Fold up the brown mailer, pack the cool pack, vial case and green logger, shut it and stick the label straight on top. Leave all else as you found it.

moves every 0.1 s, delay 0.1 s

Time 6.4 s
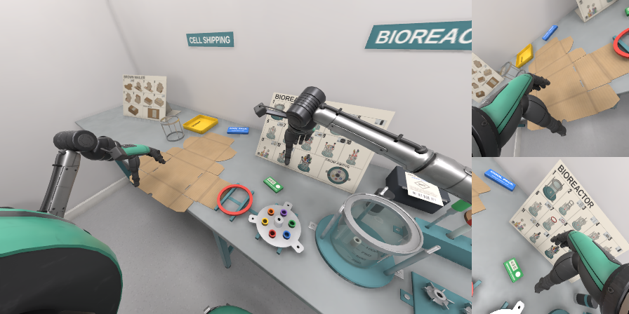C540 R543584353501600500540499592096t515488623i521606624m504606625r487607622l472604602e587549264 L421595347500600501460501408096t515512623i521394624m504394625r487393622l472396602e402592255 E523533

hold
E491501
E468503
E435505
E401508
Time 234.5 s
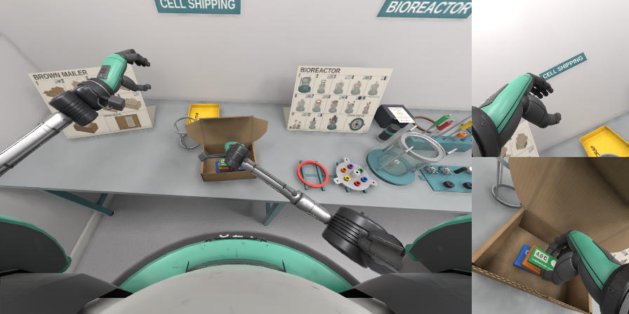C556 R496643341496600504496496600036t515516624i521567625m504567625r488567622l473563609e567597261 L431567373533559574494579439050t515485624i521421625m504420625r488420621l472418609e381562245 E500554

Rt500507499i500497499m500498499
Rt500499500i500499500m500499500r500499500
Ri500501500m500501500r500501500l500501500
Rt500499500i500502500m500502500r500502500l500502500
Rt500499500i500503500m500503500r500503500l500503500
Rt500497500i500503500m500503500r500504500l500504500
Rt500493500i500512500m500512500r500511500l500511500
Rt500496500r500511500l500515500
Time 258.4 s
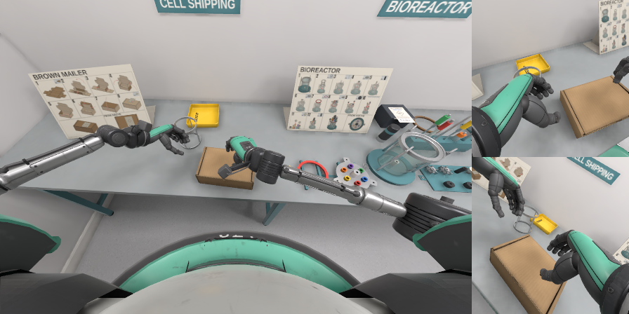C556 R500615329476595521469472591044t515517624i521576625m504577625r487578621l472580609e600581265 L452617341554584493486500401045t515483624i521423625m504423626r488423621l473421609e380556250 E500554

R520481515504483493500
R520481515504483492500
R520481514503483492500
R520481514503483492500
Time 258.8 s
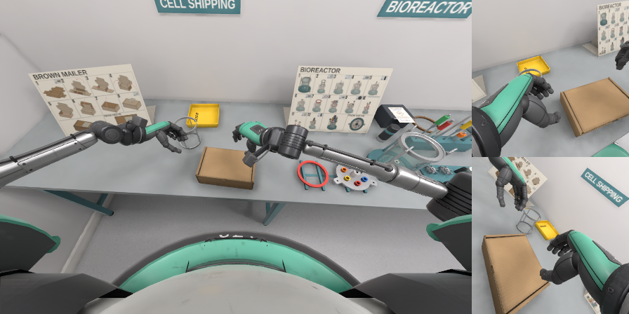C556 R509607335482596521444472578045t515517624i521576625m504577625r487578621l472580609e609567269 L451614340554584493486500401045t515483624i521423625m504423626r488423621l473421609e379554249 E500554

R520481514504484492500 L500500500
R520481513504484492500
R521481513503483492500
R520481514503483493500
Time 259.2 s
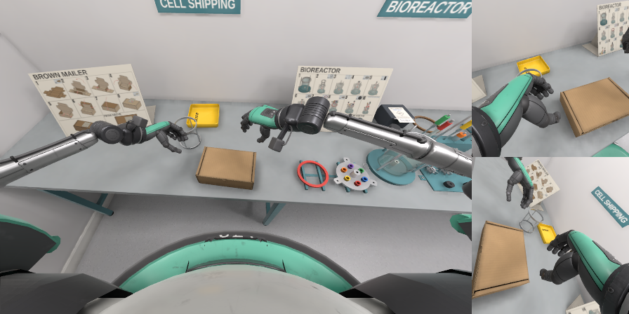C556 R518599341489597523423477560045t515517624i521576625m504577625r487578621l472580609e614555271 L451614340554584492486500401045t515483624i521423625m504423626r488423621l473421609e379554250 E500554

R520481514504483492500
R520481514504483492500
R520481514504483492500
R519481513504483492500
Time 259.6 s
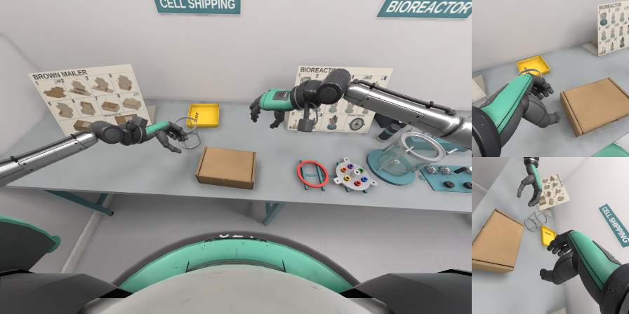C556 R527591347494596526409484537045t515517624i521576625m504577625r487578621l472580609e616548272 L451614340554584492486500401045t515483624i521423625m504423626r488423621l473421609e379554250 E500554

R518482512503484493500
R511489507502490495500
R504496502501496498500
hold
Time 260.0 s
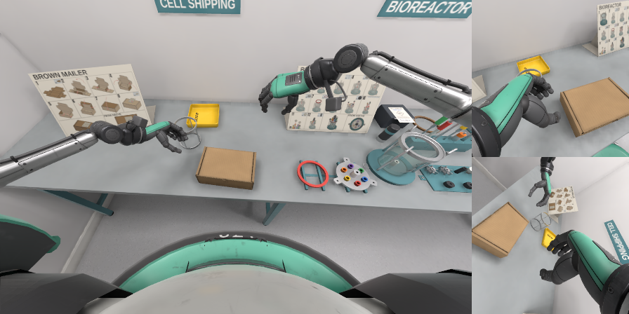C556 R534584352498596529402493517045t515517624i521576625m504577625r487578621l472580609e615545274 L451614340554584492486500401045t515483624i521423625m504423626r488423621l473421609e379554249 E500554

R500500500
hold
B500497501
B499493502
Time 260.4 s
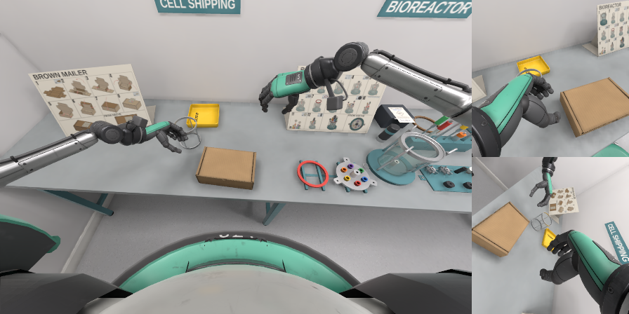C556 R534584352498596529402493516045t515517624i521576625m504577625r487578621l472580609e615545274 L451614340554584492486500401045t515483624i521423625m504423626r488423621l473421609e379554250 E500554

B499488504
B498484505
B498479507
B498474509
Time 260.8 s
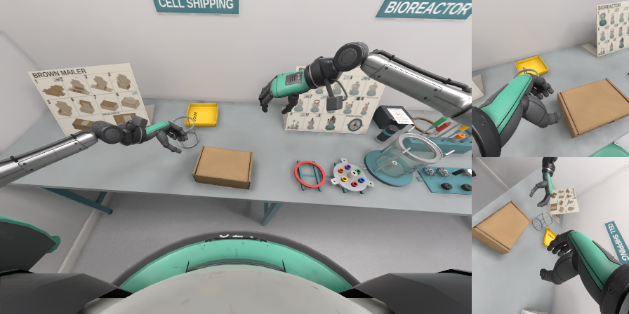C556 R534584352498596529402493516045t515517624i521576625m504577625r487578621l472580609e615545274 L451614340554584492486500401045t515483624i521423625m504423626r488423621l473421609e379554250 E500554

B498469510
B497465511
B496462512
B496459514
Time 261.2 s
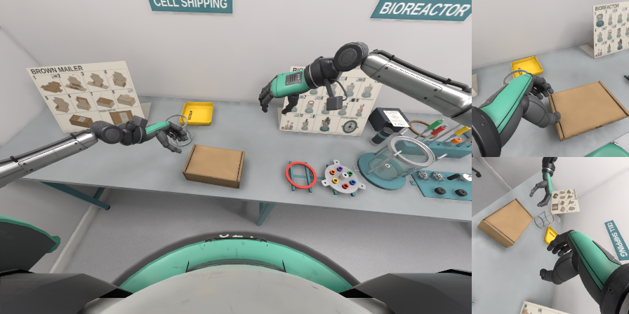C556 R534584352498596529402493516045t515517624i521576625m504577625r487578621l472580609e614545274 L451614340554584492486500401045t515483624i521423625m504423626r488423621l473421609e378554250 E500554

B496455515
B496451516
B496449517
B496447518
